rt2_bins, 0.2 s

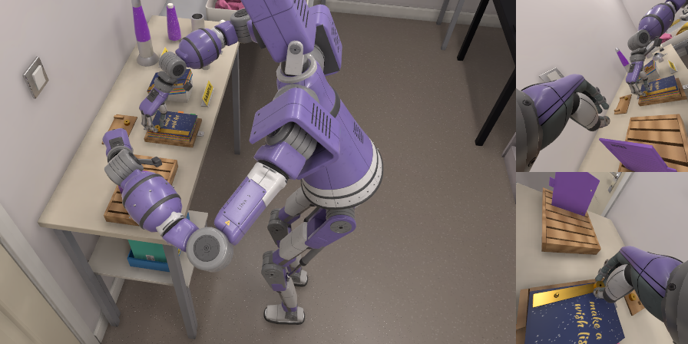R 519 -125 910, 0 0 -100, 64 77 0, 12, tips 16 33 124, 24 60 125, 5 59 125, -10 43 56. L 518 128 1056, 24 -39 -89, -47 75 -46, 13, tips 15 -33 124, 24 -61 125, 7 -61 125, -10 -40 66. Base. Camera 27 939 2012, 8 -64 -77, -99 -15 2

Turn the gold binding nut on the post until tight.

0 128 127 128 127 128 66 255 128 128 128 128 128 128 128 128 128 128 128 128 128 128 128 128 128 128 220 128 128 128 128 128 128 128 128 128 128 128 128 128 128 128
